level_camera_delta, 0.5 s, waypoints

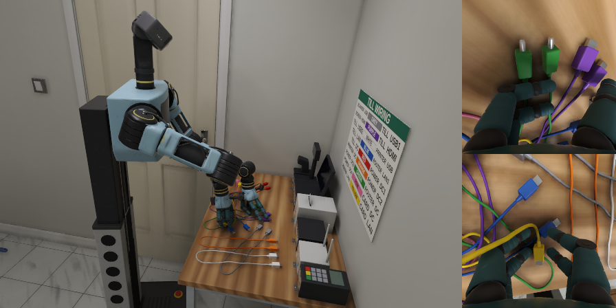R 31 774 989, 22 96 -20, -17 -16 -97, 24, tips 19 -20 131, 19 20 131, -19 20 131, -19 -20 131. L 142 807 1103, 16 97 -21, 56 -26 -79, 62, tips 18 92 115, 19 14 110, -19 14 110, -19 92 115. Base. Camera 798, 2 41 91, 100 -6 0

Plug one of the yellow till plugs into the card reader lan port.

R500500500500500500482t500511500i500492500m500492500r500510500 L499504501500500501510t500500499i500490509m500499501r500500500 B500500500
